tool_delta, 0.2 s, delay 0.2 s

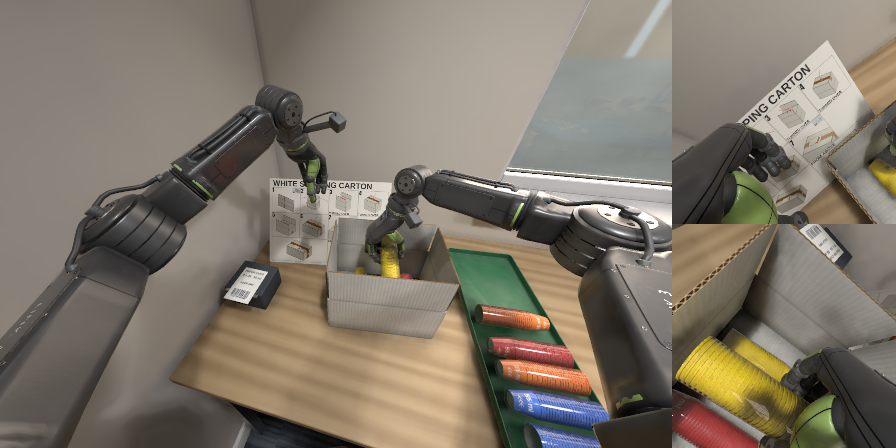R 143 447 427, 37 93 -6, -92 37 11, 39, tips 16 17 124, 21 71 125, 3 71 125, -12 71 121, -27 69 109. L -48 290 501, 5 98 -18, -27 -16 -95, 46, tips 15 -16 124, 21 -77 125, 4 -77 125, -13 -78 122, -27 -80 109. Base. Head -5 38. Camera 619, 0 62 79, 100 0 0

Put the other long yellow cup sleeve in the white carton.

R500542601500500500486t500510498i500495499m500496499r500499500l500499500 L500500500500500500501t500500500i500499500m500500501r500500500l500500500 B500500500 E500500
